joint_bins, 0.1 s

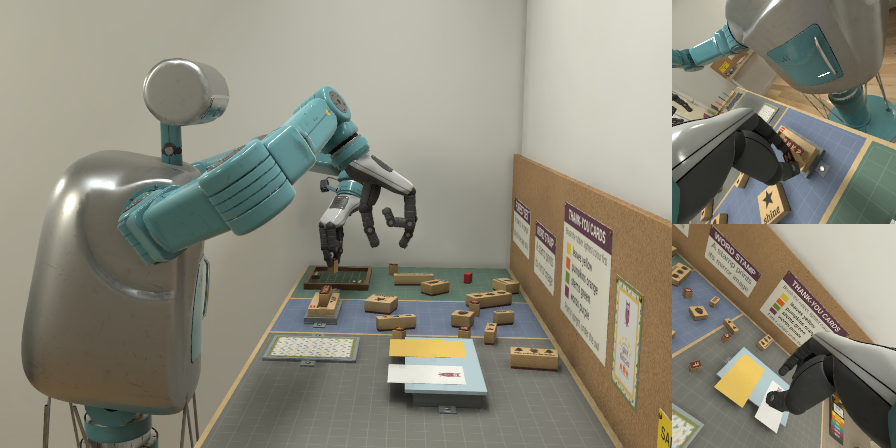R joints 138 65 -91 127 84 -97 75, 463 -283 1065, 0 0 -100, 96 -27 0, 17, tips 15 24 124, 16 69 126, 6 44 74. L joints 121 42 -103 101 138 -74 -73, 442 126 950, 0 0 -100, 56 83 0, 7, tips 15 -32 125, 15 -62 125, 6 -45 64. Torso joints 192. Base. Camera 183 -1416 1276, 17 97 -16, 99 -17 0

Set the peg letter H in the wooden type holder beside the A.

128 128 128 129 128 128 129 47 128 128 128 128 128 128 128 128 128 124 112 132 119 129 112 107 0 128 128 128 128 128 128 128 128 128 128 128 128 128
